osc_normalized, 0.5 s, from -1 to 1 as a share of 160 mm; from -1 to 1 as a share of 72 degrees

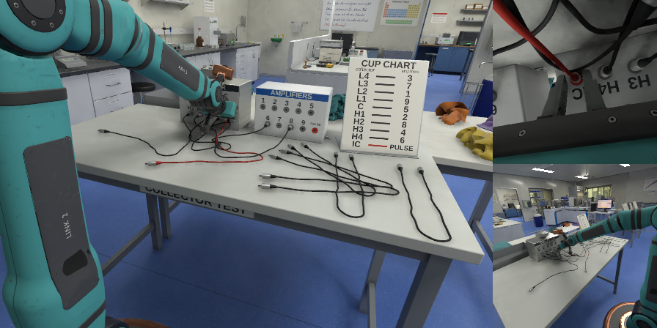R 792 -20 52, 83 -3 -56, 4 100 0, 23. Camera -182 -386 364, 86 26 -43, 30 -95 3

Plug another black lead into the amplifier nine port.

[-0.147, -0.071, 0.166, 0.003, 0.029, 0.036, 0.59]
